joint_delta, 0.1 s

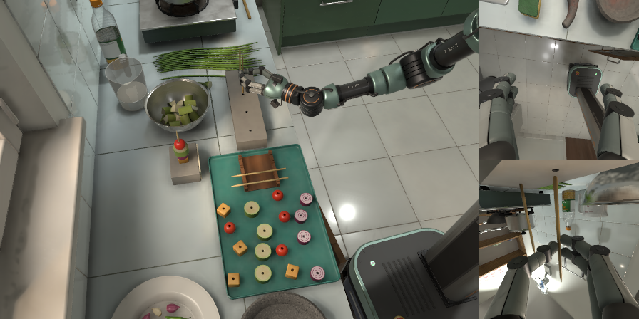R joints -4 29 82 -72 -44 16, 548 -601 139, 69 -73 0, 73 69 0, 1, tips 0 -9 145, 12 9 147, -12 9 147. L joints -21 136 122 -59 49 -61, 411 362 278, 0 0 -100, 0 -100 0, 126, tips 0 75 145, 12 -74 147, -12 -74 147. Torso joints 775. Base. Camera 768 300 1014, -12 -55 -82, -97 25 -3

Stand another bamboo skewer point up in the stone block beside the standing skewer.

R502495492494503507499t500505498i500496499m500495498 B500500500
